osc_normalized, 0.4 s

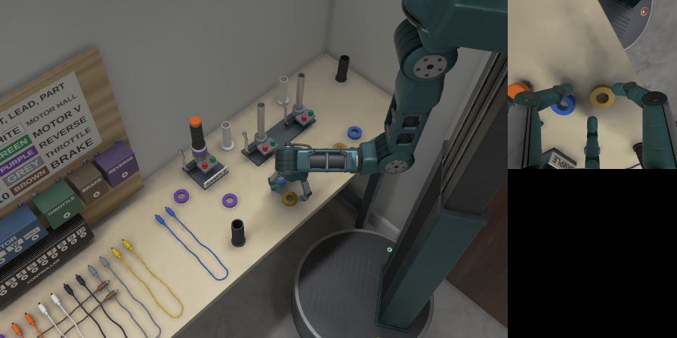R 312 -10 40, 0 0 -100, 14 99 0, 69, tips 0 -43 152, 37 21 152, -37 21 152. Base. Camera 210 829 1338, 15 -55 -82, -97 -24 -1

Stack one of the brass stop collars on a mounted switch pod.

[-0.010, 0.011, -0.020, 0.000, 0.000, 0.000, 0.06, 0.000, 0.000, 0.000, 0.000, 0.000, 0.000, 0.000, 0.000, 0.000, 0.000, 0.000, 0.000]
